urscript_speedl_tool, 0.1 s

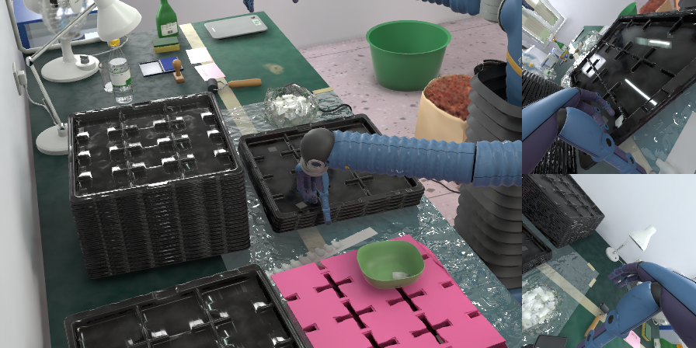R -10 795 2109, 0 100 0, -96 0 -29, 116, tips 15 -27 139, 23 111 142, 6 111 142, -11 112 137. L 73 1077 1471, 2 100 -8, 25 -8 -97, 63, tips 21 28 139, 22 -78 141, 5 -24 101, -8 -21 90. Camera 1919, -3 55 83, 100 6 0

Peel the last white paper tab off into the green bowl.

speedl(in_tool([0.000, 0.000, 0.000, 0.00, 0.00, 0.00]), a=5) # right
rq_move(0) # right
set_thumb([0.000, 0.000, 0.000]) # right
set_index([0.000, 0.000, 0.000]) # right
set_middle([0.000, 0.000, 0.000]) # right
set_ring([0.000, 0.000, 0.000]) # right
speedl(in_tool([0.000, 0.000, 0.000, 0.00, 0.00, 0.00]), a=5) # left
rq_move(122) # left
set_thumb([0.000, 0.000, 0.000]) # left
set_index([0.008, 0.028, 0.011]) # left
set_middle([0.000, 0.000, 0.000]) # left
set_ring([0.000, 0.000, 0.000]) # left
